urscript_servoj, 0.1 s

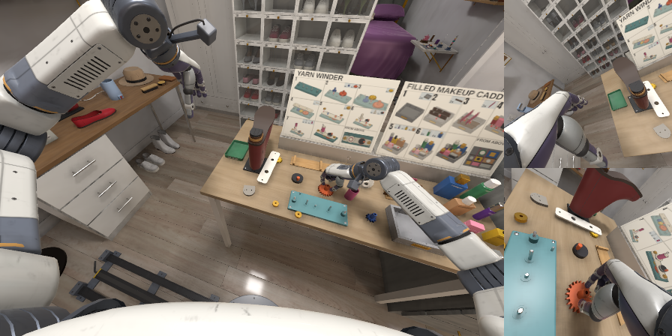R joints 31 50 -35 93 69 -59 -20, 569 -284 33, 0 0 -100, 75 66 0, 13, tips 15 27 124, 16 66 125, 6 44 74, -10 40 66, -22 39 60. L joints 96 45 -65 106 70 -97 55, 565 191 385, 0 0 -100, -100 0 0, 96, tips 15 12 123, 21 -106 124, 4 -106 125, -13 -107 122, -28 -104 102. Torso joints 682. Base. Camera 129 5 612, 67 5 -74, 7 -100 0
servoj([0.5374, 0.8729, -0.6045, 1.6194, 1.2010, -1.0309, -0.3577]) # right
rq_move(221) # right
set_thumb([0.015, 0.027, 0.124]) # right
set_index([0.016, 0.066, 0.125]) # right
set_middle([0.006, 0.044, 0.074]) # right
set_ring([-0.010, 0.040, 0.066]) # right
set_little([-0.022, 0.039, 0.060]) # right
servoj([1.6673, 0.7934, -1.1381, 1.8488, 1.2144, -1.6908, 0.9515]) # left
rq_move(0) # left
set_thumb([0.015, 0.012, 0.123]) # left
set_index([0.021, -0.106, 0.124]) # left
set_middle([0.004, -0.106, 0.125]) # left
set_ring([-0.013, -0.107, 0.122]) # left
set_little([-0.028, -0.104, 0.102]) # left
set_torso([0.682])
set_base([0.000, 0.000, 0.0000])

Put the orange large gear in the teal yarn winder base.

servoj([0.5314, 0.8704, -0.6060, 1.6140, 1.1988, -1.0226, -0.3627]) # right
rq_move(216) # right
set_thumb([0.015, 0.026, 0.124]) # right
set_index([0.015, 0.068, 0.126]) # right
set_middle([0.006, 0.043, 0.073]) # right
set_little([-0.021, 0.039, 0.059]) # right
